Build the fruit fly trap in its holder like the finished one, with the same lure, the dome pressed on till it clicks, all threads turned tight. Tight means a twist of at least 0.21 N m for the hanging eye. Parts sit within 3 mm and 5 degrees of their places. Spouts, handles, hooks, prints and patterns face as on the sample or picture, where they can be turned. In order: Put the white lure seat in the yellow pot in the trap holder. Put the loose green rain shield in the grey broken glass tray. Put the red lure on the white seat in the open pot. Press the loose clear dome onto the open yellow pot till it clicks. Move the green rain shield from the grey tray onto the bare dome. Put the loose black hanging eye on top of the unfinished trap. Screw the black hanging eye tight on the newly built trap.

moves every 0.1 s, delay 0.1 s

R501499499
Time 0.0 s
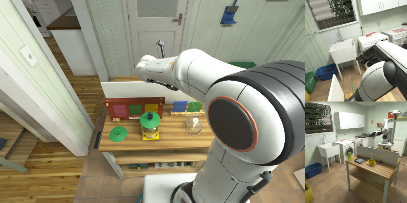C548 R555605391544562565589481458136t521485675i530648677m506649678r482650673l460647646e533532275

Ri499500500m500498500
Ri497500500m500473498r500485502l500497502
Ri494500500m501437479r501441491l502469509
Ri493500499m502424446r502417458l509424494
Rm503448440r503433425l510415454
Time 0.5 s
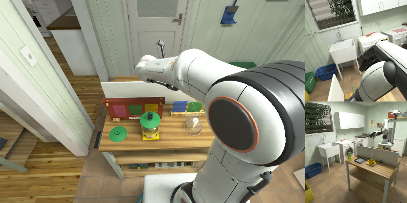C548 R555605391544562565589481458116t521484675i525648677m506597665r483604669l462624654e533532275

Rm502480459r502471437l506449436
Rm501496485l501487453
Rm500499491l500502483
Ri500501500r501500497l501502492
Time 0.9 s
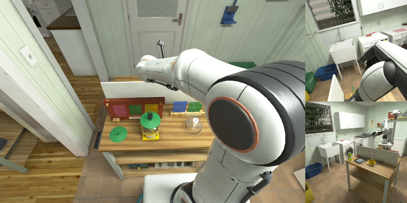C548 R555605391544562565589481458097t521484675i522643678m509562611r485557596l469554591e533532275

R500500504500499501500t500506501i500496500
R498500511500497501500t500511501i500490500
R495500522500493502500t500514501i500488500
R493500533500490503500t500513500i500489500
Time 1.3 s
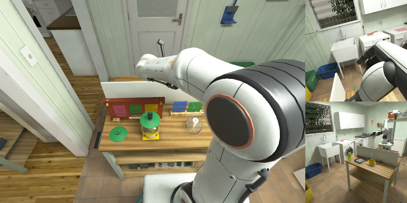C548 R553605395541562567590482461083t522493677i522635678m509562606r486557594l470556585e533532276

R491498542500487503500t500512500i500488500
R488497547499485502500t500512500i500488500
R487494549499483501500t500512500i500489500
R487492548500482501500t500511500i500488500
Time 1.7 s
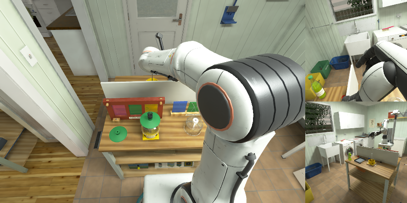C548 R548605415526565572597485479059t522510677i522619678m509562606r486557594l470556585e532533282

R487491546501482500500t500510500i500488500
R486490544501481498500t500510500i500495500
R486489541501481497500t500510500i500495500
R486489537501482497500t500501500i500496500m500500499r499500499l500500499
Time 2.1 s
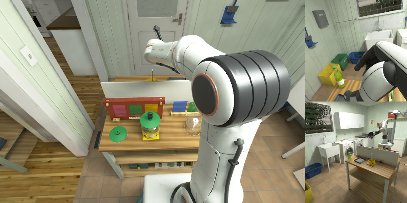C548 R540601438505565576598482509039t522525677i522608678m509562606r486557594l470556585e531535289

R487488535501483496500t500503500i500491499m500500496r499501497l500500497
R487488533501483495500i499499500m501500500r500501500l500499500
R487488530501483494500t500504500i500498500m500500501l500500501
R488489528501483494500i500503500m500500502r500500502
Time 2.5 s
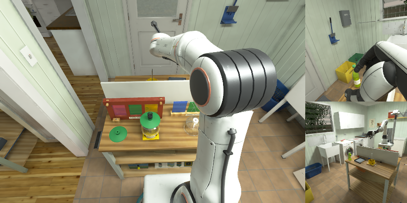C548 R534597451493566575592476530034t522527677i522603678m509562604r486557593l470555584e532537293

R488489525501484493500
R489489523502484492500
R489490521502485493500
R490490520501485492500
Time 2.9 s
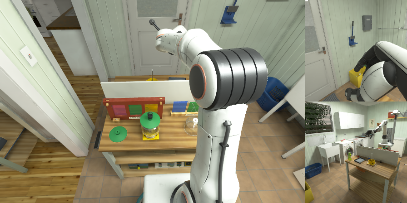C548 R528593463483567572579466550033t522528677i522605678m509562605r486557594l469556585e533539298

R490491518501485491500
R490492516502485491500
R491493515502485491500
R492493514501485491500
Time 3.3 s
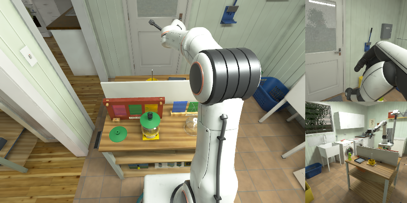C548 R523590471477569568561455566033t522528677i522605678m509562605r486557594l469556585e534541303

R493493512501486491500
R493494510502486491500
R494494509502486490500
R496496508501487490500
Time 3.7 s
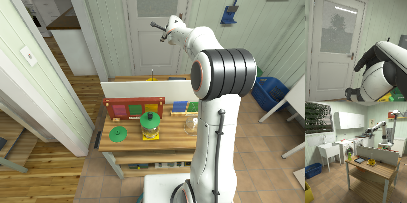C548 R519588476473573563535446577033t522528677i522605678m509562605r486557594l469556585e536544308

R495497506501486490500
R496498505501486490500
R498498504502486490500
R498499503502487490500
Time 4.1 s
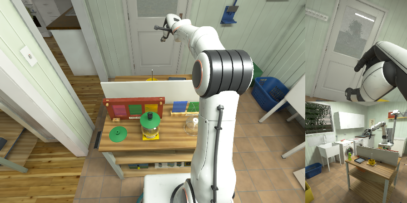C548 R517589478473576559512442580033t522528677i522605678m509562605r486557594l469556585e538546311

R500501501502487489500
R500501500501487489500
R502503499501487490500
R504505497501486490500
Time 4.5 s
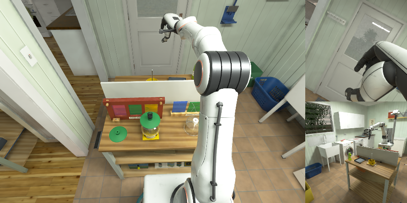C548 R516590479476580556486440579033t522528677i522605678m509562605r486557594l469556585e540549315

R505507496501486490500
R505506495501487489500
R506507494501487490500
R508508493501487490500
